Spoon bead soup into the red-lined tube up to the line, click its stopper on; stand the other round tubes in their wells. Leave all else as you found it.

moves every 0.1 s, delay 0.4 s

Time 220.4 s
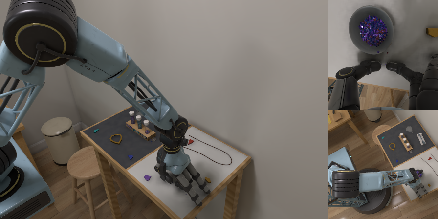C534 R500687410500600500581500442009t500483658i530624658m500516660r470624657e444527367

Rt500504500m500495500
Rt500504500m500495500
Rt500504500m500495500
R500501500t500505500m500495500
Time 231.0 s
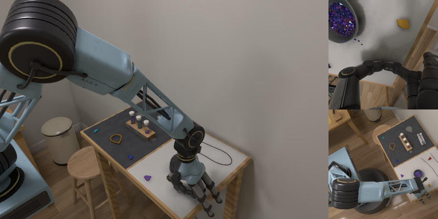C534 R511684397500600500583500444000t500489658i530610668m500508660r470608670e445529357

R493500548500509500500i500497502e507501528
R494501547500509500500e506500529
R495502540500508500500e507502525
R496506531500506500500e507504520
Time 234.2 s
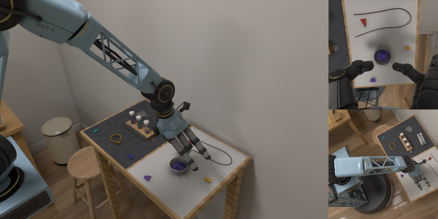C534 R505657429524596514560496420046t500464658i530625657m500533660r470625657e420510374

R498493499505504492500
R498493499505503492500
R498492499505504492500
R499492500505504491500
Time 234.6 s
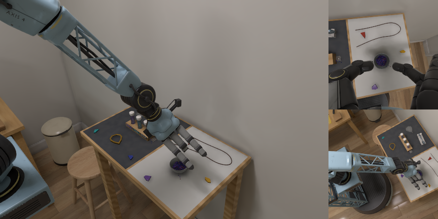C534 R504652429544587522552496414046t500464658i530625657m500533660r470625657e408504378

R499492500505504491500
R499491499506505490500
R498490498507506489500
R498491499505505490500
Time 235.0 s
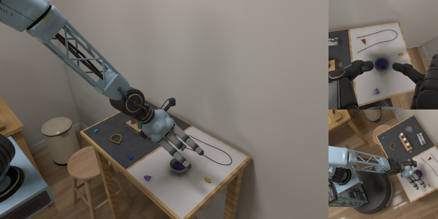C534 R504649428554580526547497412046t500464658i530625657m500533660r470625657e402502384

R499495499503503493500
R500498500
R500499500501501499500
hold
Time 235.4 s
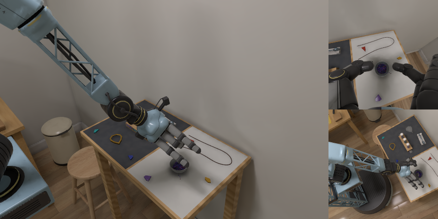C534 R504645428566570529541499409046t500464658i530625657m500533660r470625657e397501388

R500500500
hold
hold
hold
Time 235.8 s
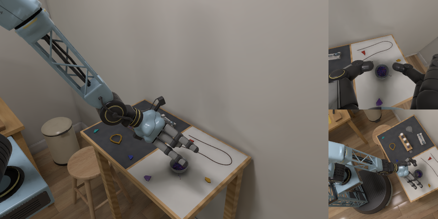C534 R504644428571565529538500407046t500464658i530625657m500533660r470625657e397501389

hold
hold
hold
hold
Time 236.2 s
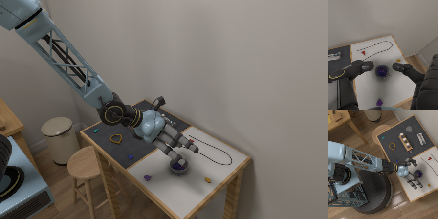C534 R504644428571565529538500407046t500464658i530625657m500533660r470625657e397501389

hold
hold
hold
hold
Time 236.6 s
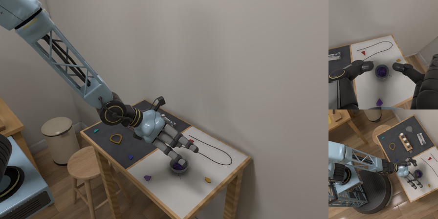C534 R504644428571565529538500407046t500464658i530625657m500533660r470625657e397501389

done
